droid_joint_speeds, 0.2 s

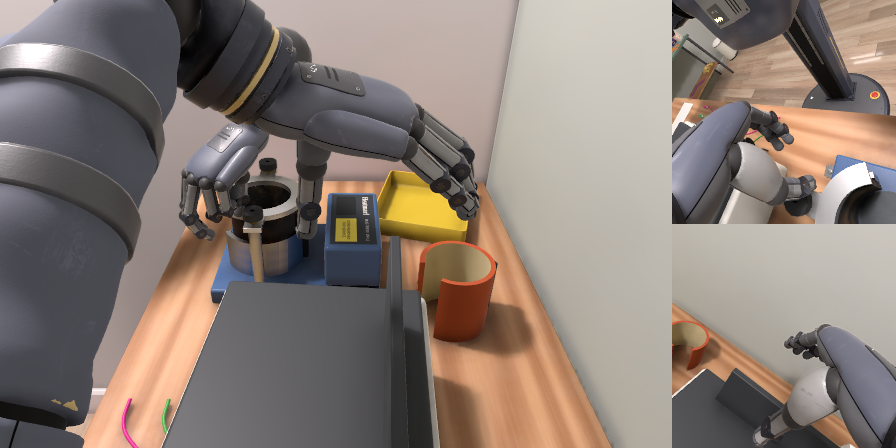R joints 93 25 -62 106 -127 95 -112, 567 -31 316, 22 13 -97, 97 5 23, 96, tips 15 -12 123, 21 106 124, 4 106 125, -13 107 122, -28 104 102. L joints 104 55 -100 106 135 -90 -91, 394 208 158, 0 0 -100, 77 64 0, 43, tips 28 -12 125, 24 -70 126, 7 -70 125, -10 -40 66, -21 -39 59. Torso joints 610. Base. Camera 514 -370 517, 5 84 -54, 100 -6 0

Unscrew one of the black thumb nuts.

[0.00, -0.01, -0.01, -0.02, 0.00, 0.00, -0.01, 0.00, 0.000, 0.000, 0.000, 0.000, 0.000, 0.000, 0.000, 0.000, 0.000, 0.000, 0.000, 0.000, 0.000, 0.000, 0.000, -0.09, -0.30, 0.05, -0.49, -0.05, -0.31, -0.38, 0.66, 0.001, -0.027, -0.001, 0.000, 0.000, 0.000, 0.000, 0.000, 0.000, 0.000, 0.000, 0.000, 0.000, 0.000, 0.000, 0.001, -0.002, 0.000, 0.00]
